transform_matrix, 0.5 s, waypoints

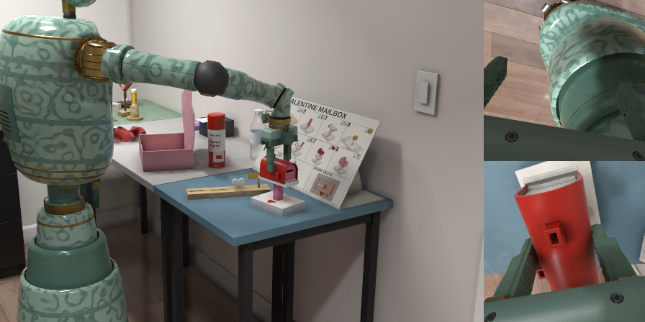R 522 -428 910, 0 -1 -100, 99 11 0, 53. L 139 158 703, 0 0 -100, 0 -100 0, 110. Base. Camera -628 -1951 1484, 53 80 -28, 83 -55 0
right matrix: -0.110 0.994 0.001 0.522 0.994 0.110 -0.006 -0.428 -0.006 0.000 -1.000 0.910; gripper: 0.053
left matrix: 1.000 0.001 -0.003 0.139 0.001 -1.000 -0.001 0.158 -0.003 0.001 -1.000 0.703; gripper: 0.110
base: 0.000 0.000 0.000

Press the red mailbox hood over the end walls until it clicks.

right matrix: -0.111 0.994 0.003 0.522 0.994 0.111 -0.007 -0.429 -0.007 0.002 -1.000 0.897; gripper: 0.043
left matrix: 1.000 0.001 -0.004 0.140 0.001 -1.000 0.000 0.158 -0.004 0.000 -1.000 0.703
